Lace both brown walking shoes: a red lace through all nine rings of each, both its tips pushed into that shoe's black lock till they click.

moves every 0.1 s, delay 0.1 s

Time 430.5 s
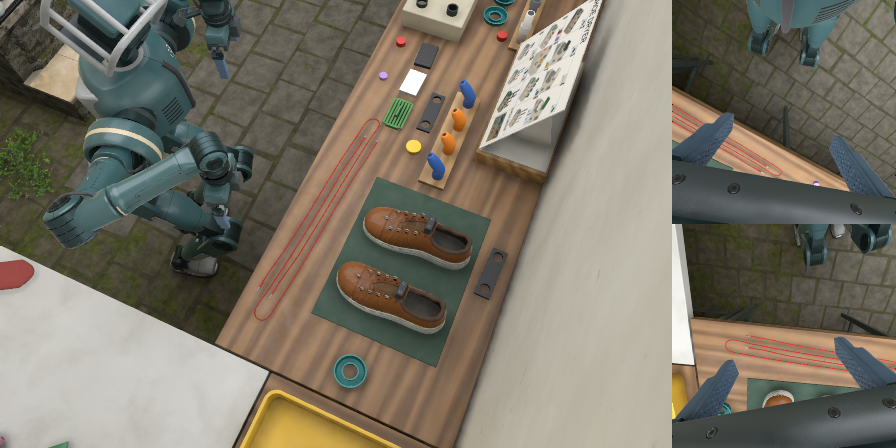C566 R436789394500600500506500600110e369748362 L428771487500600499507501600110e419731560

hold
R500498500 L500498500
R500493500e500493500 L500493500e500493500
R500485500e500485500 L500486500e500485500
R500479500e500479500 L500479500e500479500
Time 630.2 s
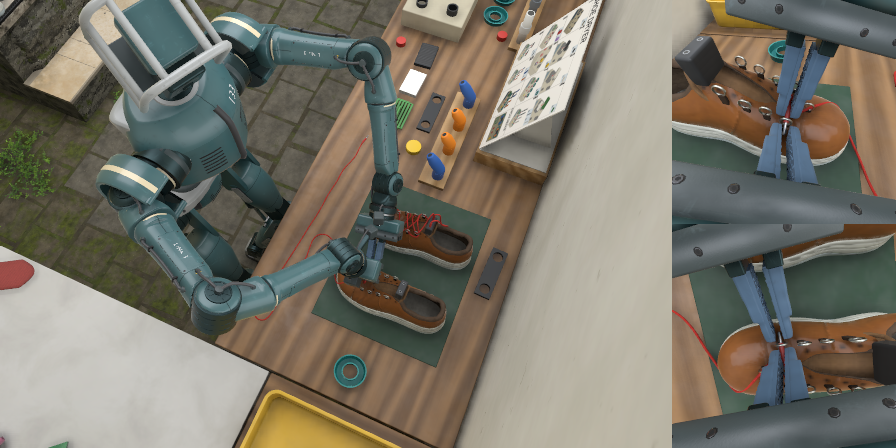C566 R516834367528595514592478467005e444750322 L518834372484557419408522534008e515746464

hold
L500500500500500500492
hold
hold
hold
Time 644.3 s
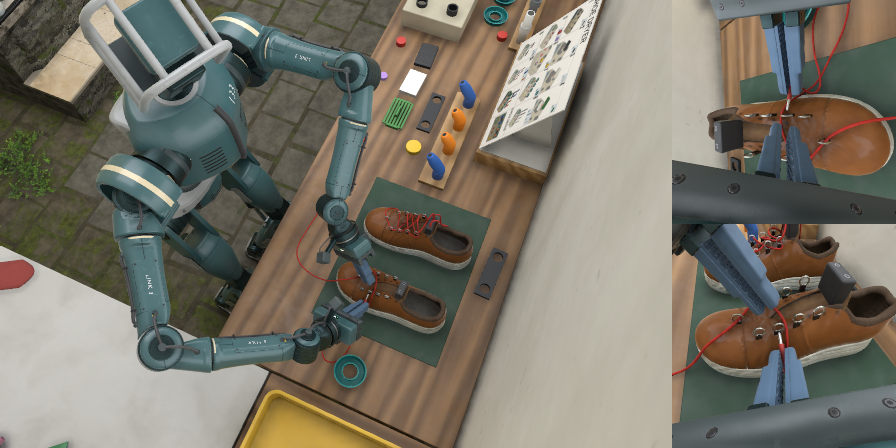C566 R513835349559555559580466451005e412777307 L516826360540574447446566551008e508742449

hold
hold
hold
hold
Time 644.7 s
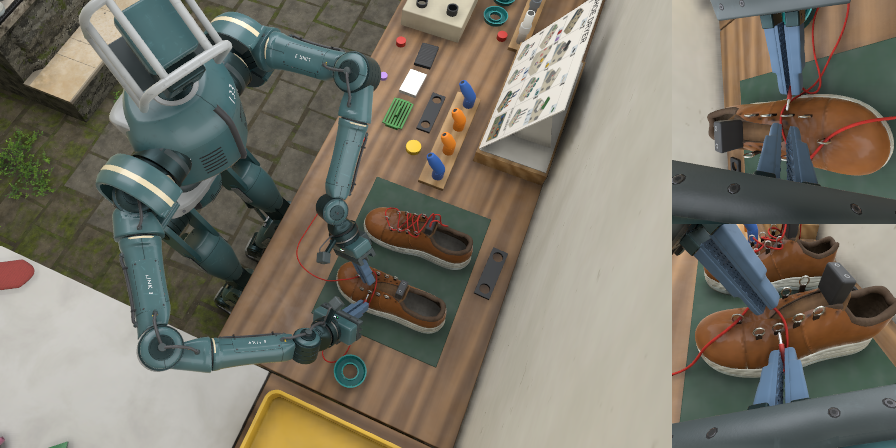C566 R513835349559555559580466451005e412777307 L516826360540574447446566551008e508742449

hold
hold
hold
hold
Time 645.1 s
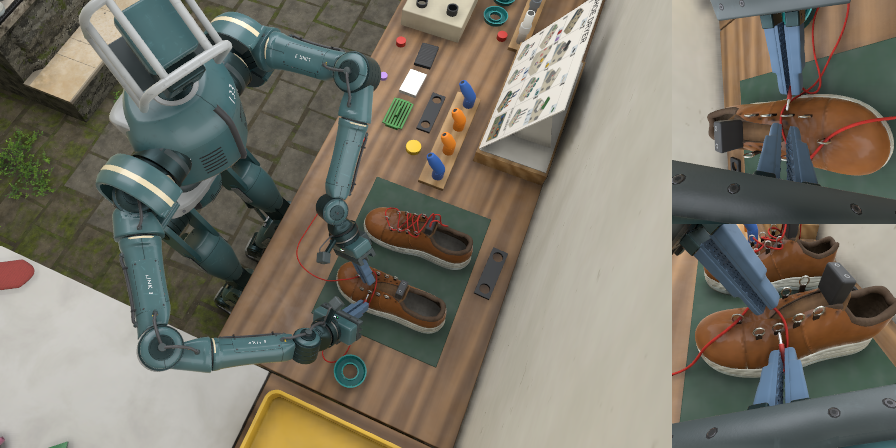C566 R513835349559555559580466451005e412777307 L516826360540574447446566551008e508742449

hold
hold
hold
hold
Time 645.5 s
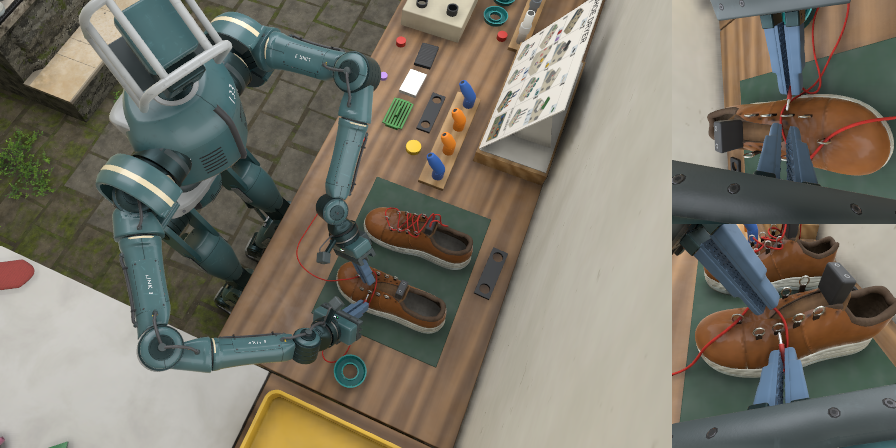C566 R513835349559555559580466451005e412777307 L516826360540574447446566551008e508742449

hold
hold
hold
hold
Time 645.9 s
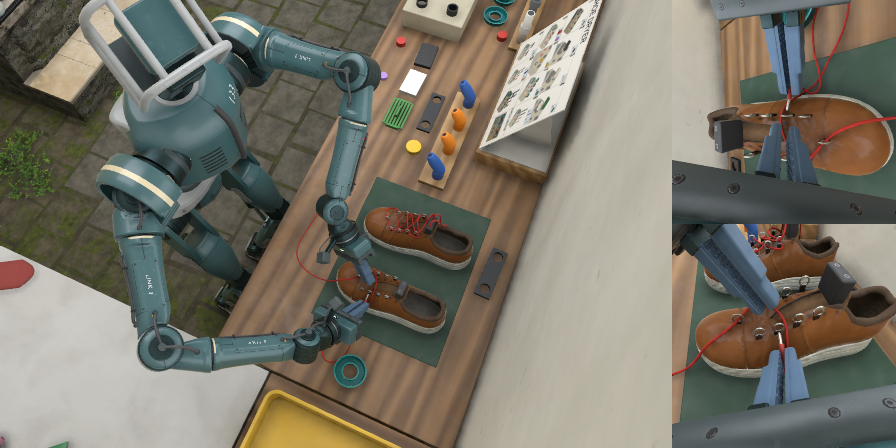C566 R513835349559555559580466451005e412777307 L516826360540574447446566551008e508742449

hold
hold
hold
hold
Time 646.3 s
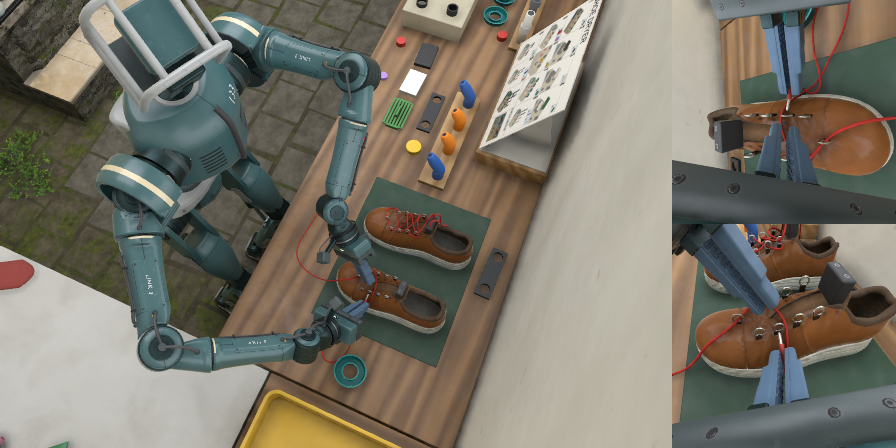C566 R513835349559555559580466451005e412777307 L516826360540574447446566551008e508742449

hold
hold
hold
hold
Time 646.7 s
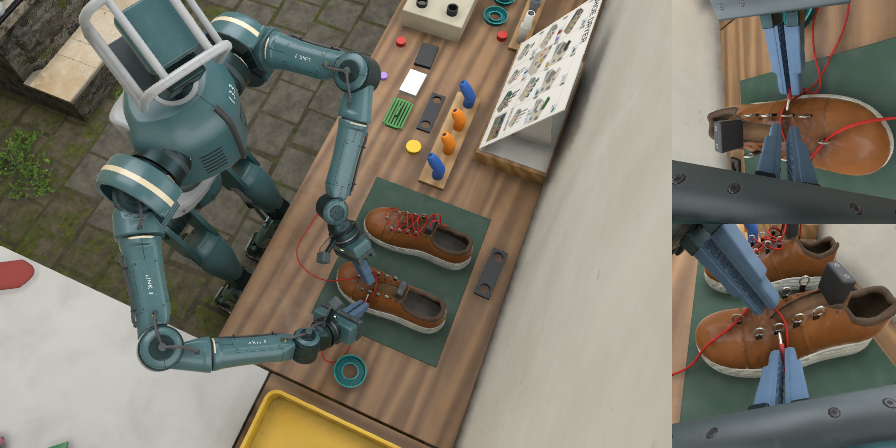C566 R513835349559555559580466451005e412777307 L516826360540574447446566551008e508742449

hold
hold
hold
hold
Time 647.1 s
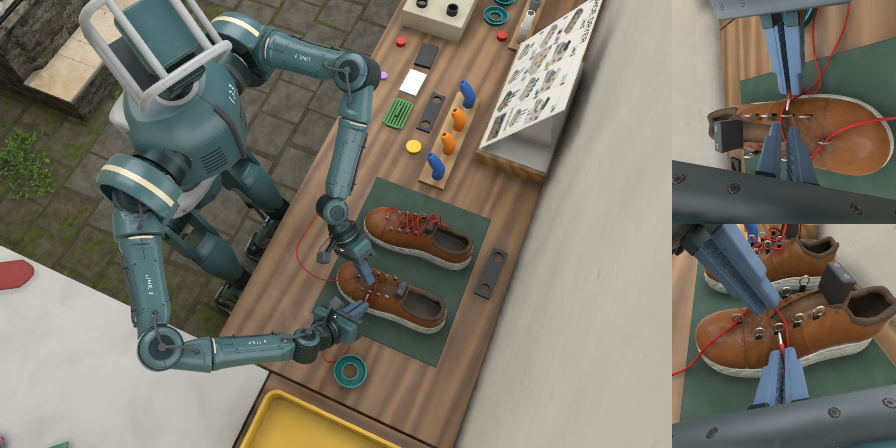C566 R513835349559555559580466451005e412777307 L516826360540574447446566551008e508742449

hold
hold
hold
hold
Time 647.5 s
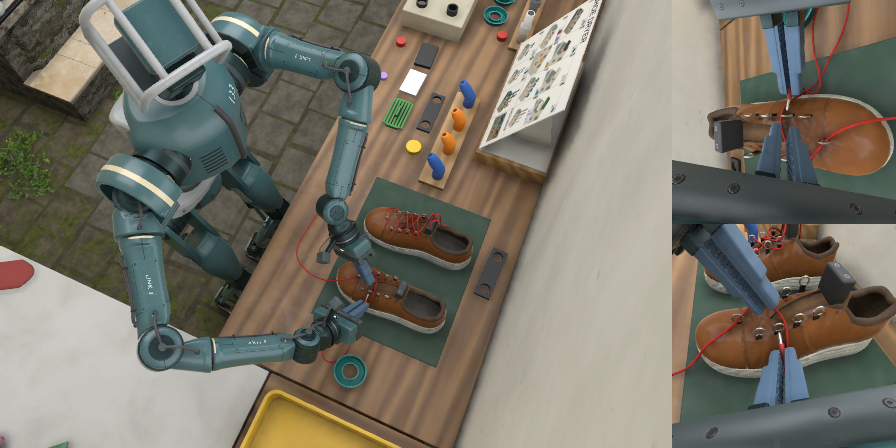C566 R513835349559555559580466451005e412777307 L516826360540574447446566551008e508742449

hold
hold
hold
hold
